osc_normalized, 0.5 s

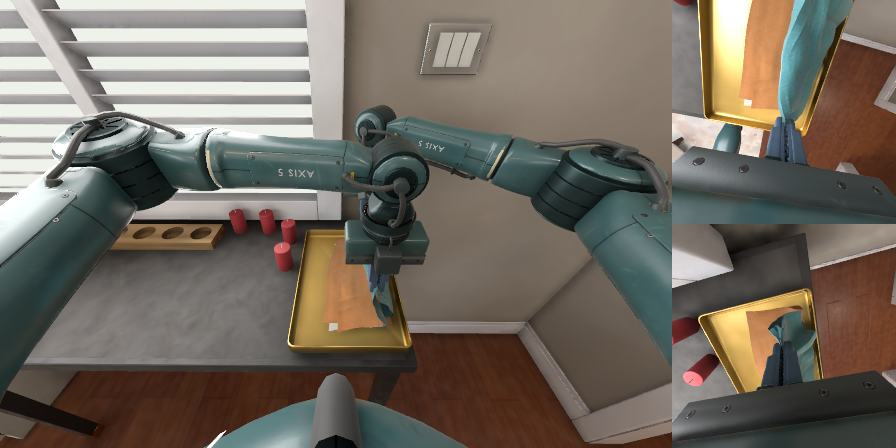R 544 -72 118, 0 0 -100, -1 -100 0, 2. L 355 -70 119, 0 -1 -100, -1 -100 1, 2. Base. Head 0 38. Camera 116 0 436, 79 0 -62, 0 -100 0

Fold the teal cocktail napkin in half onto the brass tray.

[0.003, 0.174, -0.054, 0.000, 0.000, 0.000, 1.00, 0.005, 0.175, -0.057, 0.000, 0.000, 0.000, 0.96, 0.000, 0.000, 0.000, 0.000, 0.000]
